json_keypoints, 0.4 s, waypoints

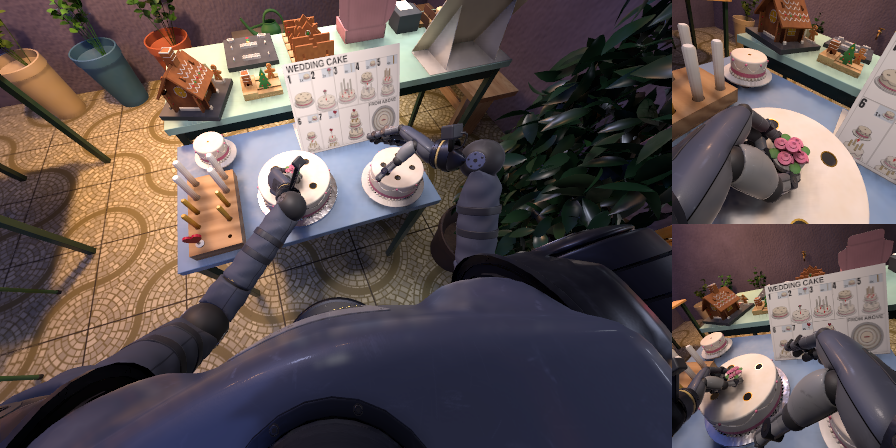R 456 -219 271, 20 76 -62, 98 -17 12, 96, tips 15 -12 123, 21 106 124, 4 106 125, -13 107 122, -28 104 102. L 592 -12 111, 58 -49 -65, -66 -75 -2, 13, tips 15 -27 124, 16 -67 126, 6 -43 73, -10 -41 65, -22 -40 59. Base. Head -16 64. Camera 109 -17 695, 42 -12 -90, -28 -96 0
{"right": {"points": [431.6, -310.6, 345.6, 399.2, -209.8, 264.5, 512.8, -229.0, 278.5], "thumb": [14.9, -12.0, 123.1], "index": [21.1, 105.6, 124.2], "middle": [3.9, 106.3, 125.3], "ring": [-12.6, 106.7, 121.6], "little": [-28.1, 104.4, 102.2]}, "left": {"points": [521.9, 46.2, 188.8, 580.9, -24.9, 110.5, 602.8, 0.3, 111.3], "thumb": [15.1, -26.7, 124.1], "index": [15.6, -67.2, 125.5], "middle": [6.4, -43.1, 72.7], "ring": [-10.3, -40.6, 64.6], "little": [-21.5, -39.7, 58.5]}, "base": [0.0, 0.0, 0.000], "head": [-0.280, 1.122]}

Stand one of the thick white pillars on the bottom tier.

{"right": {"points": [431.5, -310.5, 345.8, 399.2, -209.7, 264.7, 512.7, -228.8, 278.7]}, "left": {"points": [522.0, 46.1, 189.3, 574.1, -32.7, 110.5, 609.8, 8.2, 111.9], "thumb": [15.1, -12.7, 124.1], "index": [14.6, -81.2, 125.5], "middle": [6.4, -43.1, 74.7], "ring": [-10.4, -40.6, 65.6], "little": [-21.5, -38.7, 59.5]}, "base": [0.0, 0.0, -0.001]}
